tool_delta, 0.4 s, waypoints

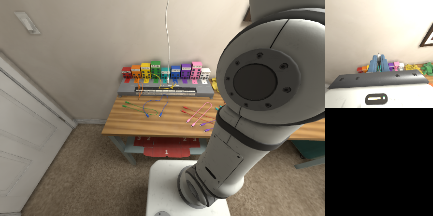R 29 -154 497, 5 40 91, 100 0 -6, 10. Base. Camera 578, 0 76 65, 100 0 0

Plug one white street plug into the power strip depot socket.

R376529496478465517490 B500500500
